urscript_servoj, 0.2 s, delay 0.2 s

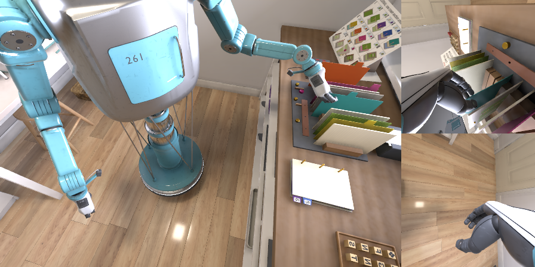R joints -23 18 7 80 2 -48 7, 145 -444 619, -51 -21 -84, 86 -24 -46, 40, tips 15 19 125, 21 74 125, 4 75 126. L joints -2 30 31 85 52 -38 -100, 448 618 895, 46 69 -55, -79 61 10, 12, tips 15 -34 124, 21 -60 125, 5 -60 125. Torso joints 381. Base. Camera 587 -153 1464, -45 32 -84, 58 82 0
servoj([-0.3934, 0.3176, 0.1217, 1.3882, 0.0293, -0.8336, 0.1181]) # right
rq_move(149) # right
set_thumb([0.015, 0.019, 0.125]) # right
set_index([0.021, 0.074, 0.125]) # right
set_middle([0.004, 0.075, 0.126]) # right
servoj([-0.0339, 0.5230, 0.5382, 1.4885, 0.9084, -0.6717, -1.7429]) # left
rq_move(224) # left
set_thumb([0.015, -0.034, 0.124]) # left
set_index([0.021, -0.060, 0.125]) # left
set_middle([0.005, -0.060, 0.125]) # left
set_torso([0.381])
set_base([0.000, 0.000, 0.0000])

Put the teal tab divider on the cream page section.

rq_move(147) # right
set_index([0.021, 0.074, 0.126]) # right
servoj([-0.0331, 0.5226, 0.5349, 1.4816, 0.9118, -0.6664, -1.7483]) # left
rq_move(247) # left
set_thumb([0.015, -0.038, 0.124]) # left
set_index([0.021, -0.055, 0.125]) # left
set_middle([0.004, -0.055, 0.125]) # left
